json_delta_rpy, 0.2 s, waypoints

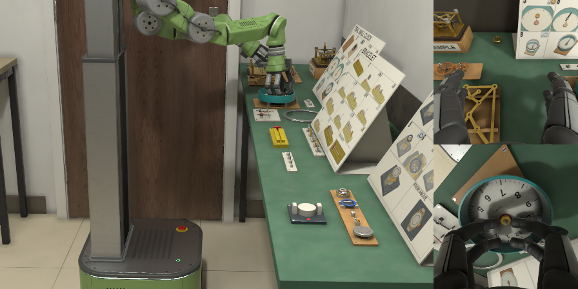R 503 1 33, 14 -10 -99, 57 82 0, 15, tips 19 -15 131, 18 15 131, -18 14 130, -18 -15 131. L 500 269 95, 82 -3 -57, -4 -100 0, 126, tips 18 79 144, 18 -79 144, -18 -79 144, -18 79 144. Base. Camera 268 -2130 587, 0 94 -33, 100 0 2

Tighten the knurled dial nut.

{"right": {"position": {"x": 3.5, "y": 8.1, "z": 0.4}, "rotation": {"roll": 0.1, "pitch": -0.1, "yaw": 28.0}, "thumb": {"thumb_x": 0.0, "thumb_y": -0.3, "thumb_z": 0.0}, "index": {"index_x": 0.0, "index_y": 0.3, "index_z": 0.1}, "middle": {"middle_x": 0.0, "middle_y": -0.2, "middle_z": -0.2}, "ring": {"ring_x": 0.0, "ring_y": 0.1, "ring_z": 0.1}}, "left": {"position": {"x": 0.6, "y": 0.4, "z": -0.5}, "thumb": {"thumb_x": 0.0, "thumb_y": -0.7, "thumb_z": -0.1}, "index": {"index_x": 0.0, "index_y": -0.3, "index_z": -0.1}, "middle": {"middle_x": 0.0, "middle_y": 0.6, "middle_z": -0.1}, "ring": {"ring_x": 0.0, "ring_y": -0.2, "ring_z": -0.4}}, "base": {"forward": 0.1, "left": 0.1, "turn_left": 0.0}}
